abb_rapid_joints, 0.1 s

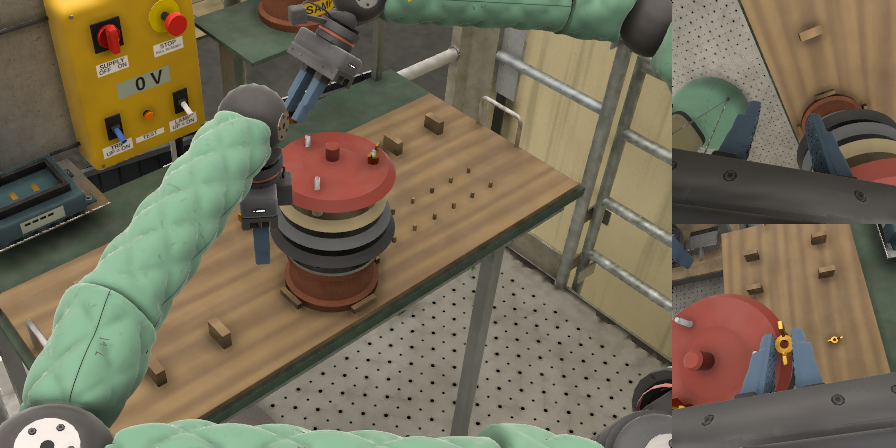R joints 98 28 -86 88 -62 63 -35, 837 92 309, -2 64 -76, 100 5 1, 17. L joints 111 58 -99 118 103 -92 -65, 667 279 254, 0 -1 -100, 84 -55 1, 46. Torso joints 523. Base. Camera -58 746 1043, 58 -48 -66, -63 -78 1
T_ROB_R: MoveAbsJ [97.9,27.7,-85.9,88.5,-62.3,63.1,-35.3], vmax, fine, tool0;
T_ROB_R: g_MoveTo 16.7;
T_ROB_L: MoveAbsJ [110.8,58.5,-99.4,117.7,103.2,-91.9,-64.6], vmax, fine, tool0;
T_ROB_L: g_MoveTo 46.2;
Set_torso [523.2];
Set_base [0.0,0.0,0.0];

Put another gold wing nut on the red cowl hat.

T_ROB_R: MoveAbsJ [97.5,28.8,-85.0,91.1,-59.9,65.3,-38.5], vmax, fine, tool0;
T_ROB_R: g_MoveTo 0.0;
T_ROB_L: MoveAbsJ [110.8,58.3,-99.6,117.7,102.8,-92.2,-64.9], vmax, fine, tool0;
Set_torso [525.9];
